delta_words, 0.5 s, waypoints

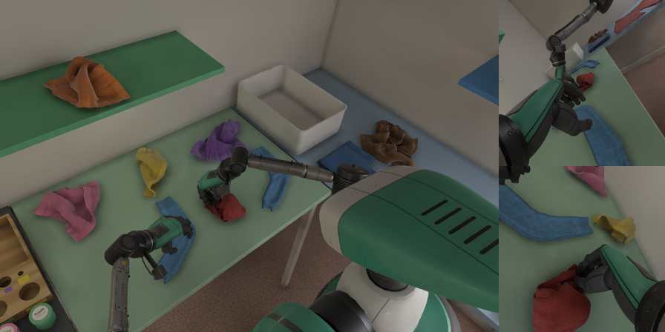R -37 996 773, 14 99 -3, -97 14 22, 4, tips 15 38 125, 21 57 125, 4 56 125, -13 57 122, -28 59 109. L -112 936 573, 23 94 27, -60 35 -72, 40, tips 15 -20 124, 21 -75 125, 4 -74 125, -13 -75 122, -28 -77 109. Base. Camera 1015, 6 72 69, 100 -9 0

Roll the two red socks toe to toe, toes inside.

R left 15 down 2 away 6 ccw 8 open 3t500500500i501503501m501503501r500500500l500500500 L away 1 open 1t500500500i500500500m500500500r500500500l500500500 B500500500
